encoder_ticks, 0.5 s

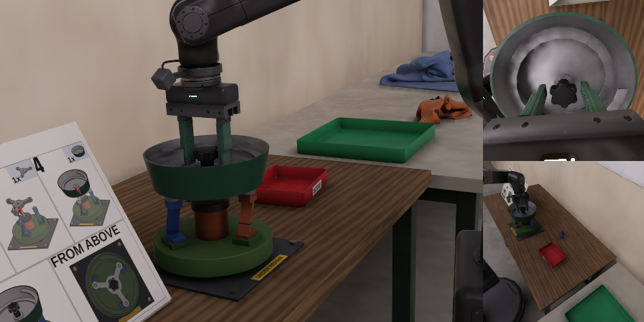R joints -19 31 78 0 71 121, 559 100 179, 0 0 -100, 98 -21 0, 56. Torso joints 418. Base. Camera 174 1063 465, 31 -91 -27, -95 -31 -6
1836,2406,2937,2046,2850,3426,56,418,0,0,2048

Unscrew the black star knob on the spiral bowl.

1836,2407,2938,2046,2849,3425,16,418,0,0,2048
